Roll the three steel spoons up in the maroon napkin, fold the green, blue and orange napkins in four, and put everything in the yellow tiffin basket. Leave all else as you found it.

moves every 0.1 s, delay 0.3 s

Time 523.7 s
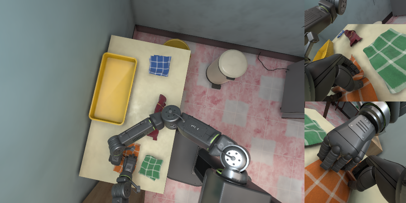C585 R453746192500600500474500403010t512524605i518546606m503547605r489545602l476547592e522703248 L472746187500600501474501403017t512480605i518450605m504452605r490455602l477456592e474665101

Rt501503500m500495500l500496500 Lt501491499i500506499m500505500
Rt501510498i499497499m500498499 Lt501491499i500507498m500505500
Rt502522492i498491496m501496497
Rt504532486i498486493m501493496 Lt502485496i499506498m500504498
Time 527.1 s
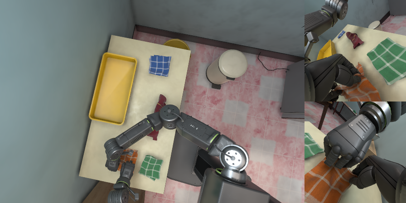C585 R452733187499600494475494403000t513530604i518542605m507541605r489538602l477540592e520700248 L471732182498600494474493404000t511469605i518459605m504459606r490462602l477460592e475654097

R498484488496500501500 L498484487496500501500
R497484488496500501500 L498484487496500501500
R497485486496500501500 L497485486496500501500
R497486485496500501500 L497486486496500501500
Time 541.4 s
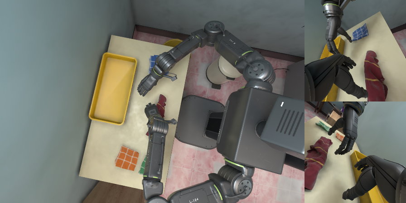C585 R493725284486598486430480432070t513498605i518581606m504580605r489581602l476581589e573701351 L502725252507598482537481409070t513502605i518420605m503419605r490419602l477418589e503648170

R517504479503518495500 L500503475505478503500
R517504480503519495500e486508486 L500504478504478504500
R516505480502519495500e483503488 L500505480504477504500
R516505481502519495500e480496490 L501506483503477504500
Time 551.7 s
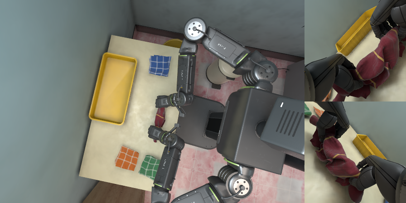C585 R510738265497600501401497489000t514531603i517549604m503538605r489538602l477541592e544672340 L501738232497600501594503465007t512480604i518459605m504462604r489462602l476460592e508667154

Rt499504499i500498500 Lt502485497i498509496m500503499
hold
hold
Rt499504499i500498500
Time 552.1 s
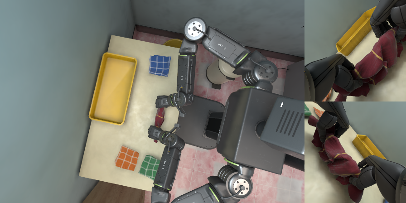C585 R510737265497600501401497490000t514532603i517549604m503538605r489538602l477540592e544671339 L501738232497600501594503465004t512478604i519459605m504464604r489462602l476460592e508667154

hold
Rt499505498i500498499
hold
Rm501497498
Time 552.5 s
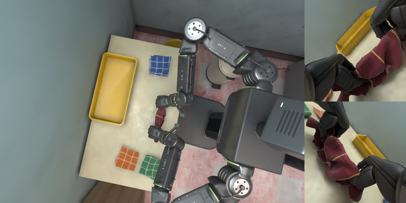C585 R510738265497600501401497490000t514533603i517547605m503538605r489538602l477540592e544671339 L501738232497600501594503465001t513476604i517461604m504464604r489462602l477460592e508667154

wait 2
Rt499505498
R500498501i500498499m500496498 L500498501500500501500
R498495502501499501500t499506498 L498495502500500502500
R495491503501499502500 L496491503501500503500
R492486505501499504500 L493486504501500504500
R490483506501500505500 L490483505501500505500
R488482507502500506500t499506498i500497499 L488481507501500505500
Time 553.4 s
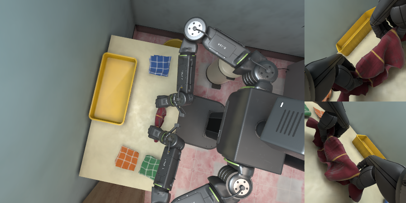C585 R510737265496600501401497489000t515534603i517547604m503538605r489538602l477540592e544671340 L501737232496600501594504465001t513476604i517461604m504464604r489462602l477460592e508666155

R486483508502500506500 L487482508501499506500
R485484509502499505500 L486483509502499505500
R484485509501499505500 L485485509502499505500e497490506
R484486510501499505500 L484486510501500505500e497492507
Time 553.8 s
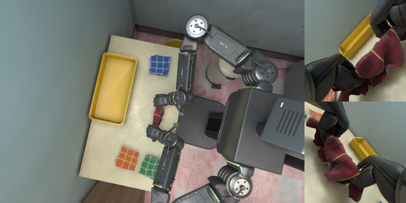C585 R506732267492600502401492489000t515534603i517547604m502538605r489538602l477540592e545668341 L498733234491600502593509465001t513476604i517461604m504464604r489462602l477460592e508665155

R483487510 L484487510501500504500e497493508
R483489511501500504500 L483488511501500504500e497495508
R482489511501500504500 L483488511501499504500e496493508
R482490511501500504500 L483490510501499504500
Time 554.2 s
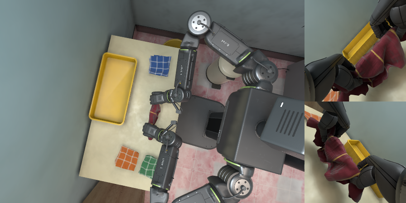C585 R502728269487599504402487488000t515534603i517547604m502538605r489538602l477540592e546665342 L493728236487599504593514466001t513476604i517461604m504464604r489462602l477460592e507662157

R482490512501499504500 L483489511501499504500
R482490512501499504500 L483490511
R482491511 L483490511501500503500
R484491510500500503500 L484491509501500503500
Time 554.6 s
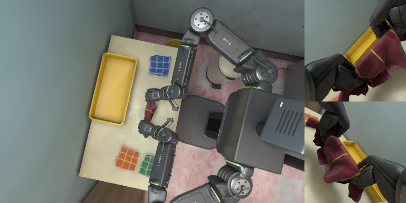C585 R495724273482598505402483487000t515534603i517547604m502538605r489538602l477540592e548663344 L486724240482598504592519467001t513476604i517461604m504464604r489462602l477460592e506660159

R487492508500500503500 L487492508501500503500
R490494507e502495502 L490494506
R493495505 L494495505501499502500
L497497502
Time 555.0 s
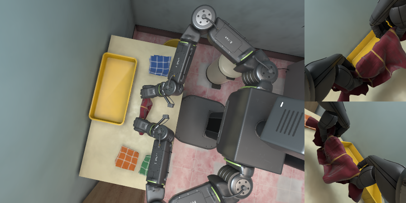C585 R488721277479598505403480486000t515534603i517547604m502538605r489538602l477540592e549662345 L480721244479598505592522467001t513476604i517461604m504464604r489462602l477460592e505659162

L499498501
hold
hold
hold
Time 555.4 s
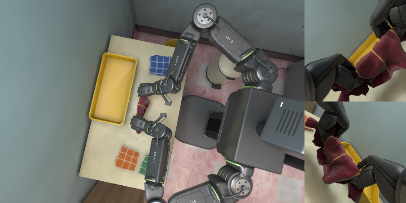C585 R485720279477597505403478486000t515534603i517547604m502538605r489538602l477540592e550660346 L477720246477597506592524468001t513476604i517461604m504464604r489462602l477460592e504659163

R497499503501500501500 L497498502
R493497506 L493496505500500501500
R486495510501499502500 L487495509500500502500e497496510
R482494512500499503500 L482493513500500503500e496495513
R479494514500499503500 L479493515501499503500e495495516
R478494515500499503500 L478493515501499503500e496499514
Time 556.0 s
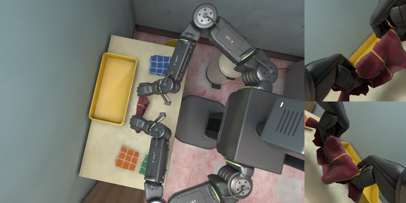C585 R485720279476597506404477486000t515534603i517547604m502538605r489538602l477540592e550660346 L477720246476597506592524468001t513476604i517461604m504464604r489462602l477460592e504659164

R477494515501499503500 L478494515501499503500e496499515
R477496515501500504500 L478496514501499504500
R477495515501500504500 L477495515
R477497515e497498497 L478497515501500503500
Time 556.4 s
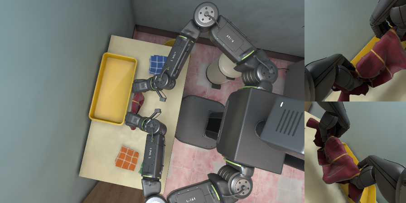C585 R477718284474596506404475485000t515534603i517547604m502538605r489538602l477540592e550659347 L469718251473596506591527469001t513476604i517461604m504464604r489462602l477460592e503657168

R477498515501499503500 L478498515501500503500
R476499515501499503500 L477499514501500504500
R476499515501499503500 L477499514
R477500515500500503500 L477500514501499503500
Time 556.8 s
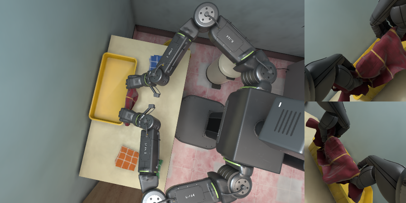C585 R469717289470595507405472484000t515534603i517547604m502538605r489538602l477540592e550660347 L462717255470595506590530470001t513476604i517461604m504464604r489462602l477460592e501658173

R477500515500500503500 L477500515501499503500e497503520
R477501514501500503500 L477500514501499503500
R477501514501499503500 L477501514501499503500
R476502514501499503500 L477502513500500503500
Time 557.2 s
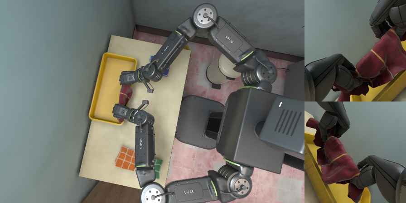C585 R461717294468594507406469483000t515534603i517547604m502538605r489538602l477540592e549660345 L454717260467594507589533470001t513476604i517461604m504464604r489462602l477460592e500659178

R476502514500500503500 L477502514501500503500
R476503514500500503500 L477502513
R477504513501500503500e489505488 L477504513501500503500
R477505513501500503500e489504487 L477504513
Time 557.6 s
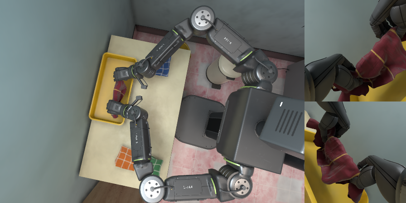C585 R454717298465594507407467482000t515534603i517547604m502538605r489538602l477540592e547661344 L447717265465593507589536471001t513476604i517461604m504464604r489462602l477460592e499661185

R477506512 L477506512501499503500
R477508512500500503500 L478508511
R478511510 L478511509501500502500
R479513508501500502500 L479513507500500502500e503514522
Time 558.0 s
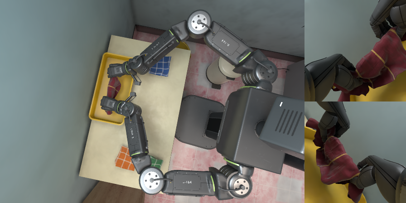C585 R446719303463592508408465482000t515534603i517547604m502538605r489538602l477540592e545663341 L439719269462592508588538471001t513476604i517461604m504464604r489462602l477460592e499664191

R481514505501500502500 L482514505500500502500e503514521
R484513503 L485513504500500502500e504511519
R489511503 L489511502
R492508502 L492507501
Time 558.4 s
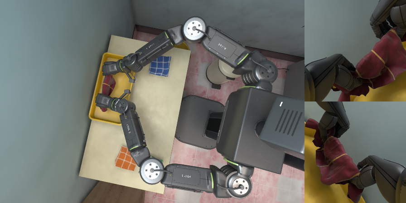C585 R438722306461592508409462482000t515534603i517547604m502538605r489538602l477540592e541666336 L431722273461592508587540472001t513476604i517461604m504464604r489462602l477460592e500668198

L496504500
R499502500
hold
R502499499500500501500
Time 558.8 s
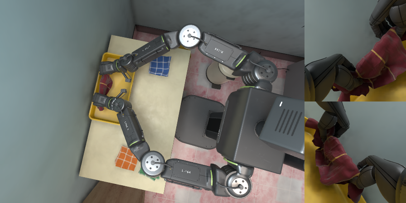C585 R432727308459591508410461481000t515534603i517547604m502538605r489538602l477540592e538669331 L425727274459591508587541472001t513476604i517461604m504464604r489462602l477460592e501671202

R502499499
hold
hold
hold
